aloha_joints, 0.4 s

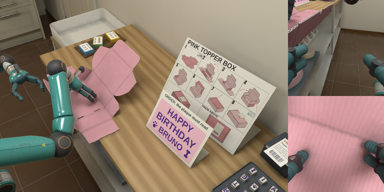R joints 84 26 -37 98 39 -104 131, 585 -4 22, 43 11 -90, 34 -94 5, 85, tips 0 -52 146, 12 50 147, -12 51 146. L joints 19 43 8 124 109 -67 32, 382 139 24, 14 -96 -24, -99 -15 0, 85, tips 0 51 145, 12 -50 147, -12 -53 146. Torso joints 389. Base. Camera 282 -934 912, 41 60 -69, 83 -56 0
[0.338, 0.750, 0.140, 2.168, 1.908, -1.177, 0.566, 0.68, 0.000, 0.051, 0.145, 0.012, -0.050, 0.147, -0.012, -0.053, 0.146, 1.470, 0.449, -0.637, 1.702, 0.686, -1.816, 2.289, 0.68, 0.000, -0.052, 0.146, 0.012, 0.050, 0.147, -0.012, 0.051, 0.146, 0.389, 0.000, 0.000, 0.000]

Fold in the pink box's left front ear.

[0.523, 0.901, 0.115, 2.082, 1.915, -1.267, 0.678, 0.67, 0.000, 0.051, 0.145, 0.012, -0.051, 0.147, -0.012, -0.051, 0.146, 1.453, 0.449, -0.646, 1.689, 0.682, -1.794, 2.283, 0.67, 0.000, -0.053, 0.146, 0.012, 0.050, 0.147, -0.012, 0.046, 0.148, 0.388, 0.000, 0.000, 0.000]
